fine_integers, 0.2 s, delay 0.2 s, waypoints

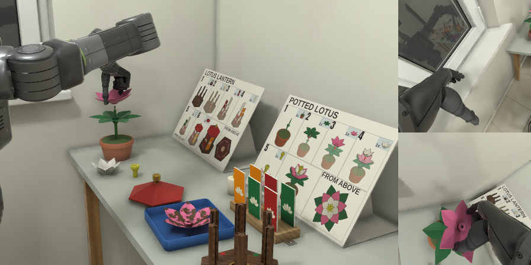R 638 -270 215, 0 0 -100, 91 -41 0, 53, tips 15 -1 125, 16 89 125, 6 45 65, -10 43 58, -21 41 52. L 411 237 356, 0 0 -100, -100 0 0, 96, tips 15 12 123, 21 -106 124, 4 -106 125, -13 -107 122, -28 -104 102. Camera -967 -557 591, 95 0 -30, 0 -100 0
63844,-27043,21490,-26336,-17087,4,5296,1483,-114,12465,1556,8896,12544,638,4467,6491,-978,4260,5770,-2148,4146,5241,41105,23706,35584,22207,-22191,-11,9600,1509,1199,12309,2108,-10564,12424,400,-10618,12530,-1252,-10691,12154,-2812,-10436,10222

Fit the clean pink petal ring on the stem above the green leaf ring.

63847,-27022,21380,-26337,-17092,11,3947,1531,333,12515,1549,8609,12596,638,4504,6396,-979,4285,5659,-2093,4056,5336,41118,23759,35569,22273,-22120,0,9600,1509,1199,12309,2108,-10564,12424,400,-10618,12530,-1252,-10691,12154,-2812,-10437,10222
